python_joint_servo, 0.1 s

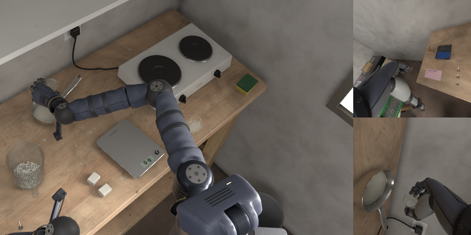R joints 90 76 -109 89 19 -64 30, 538 -671 130, -12 -85 -52, 99 -14 0, 38, tips 15 20 124, 21 73 125, 4 73 125, -12 66 122, -27 69 110. L joints 111 18 -85 103 75 -93 83, 509 -10 318, 0 0 -100, -100 0 0, 96, tips 15 12 123, 21 -106 124, 4 -106 125, -13 -107 122, -28 -104 102. Torso joints 731. Camera 355 361 1468, -17 -58 -80, -98 2 20
right.servo_j([1.573, 1.332, -1.905, 1.547, 0.328, -1.111, 0.531])
right.gripper.move(0.038)
right.move_thumb(0.015, 0.020, 0.124)
right.move_index(0.021, 0.073, 0.125)
right.move_middle(0.004, 0.073, 0.125)
right.move_ring(-0.012, 0.066, 0.122)
right.move_little(-0.027, 0.069, 0.110)
left.servo_j([1.940, 0.321, -1.478, 1.790, 1.316, -1.631, 1.450])
left.gripper.move(0.096)
left.move_thumb(0.015, 0.012, 0.123)
left.move_index(0.021, -0.106, 0.124)
left.move_middle(0.004, -0.106, 0.125)
left.move_ring(-0.013, -0.107, 0.122)
left.move_little(-0.028, -0.104, 0.102)
torso.move(0.731)

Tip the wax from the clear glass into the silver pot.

right.servo_j([1.607, 1.355, -1.854, 1.506, 0.508, -1.064, 0.463])
right.gripper.move(0.023)
right.move_thumb(0.015, 0.034, 0.121)
right.move_index(0.021, 0.065, 0.124)
right.move_middle(0.004, 0.066, 0.124)
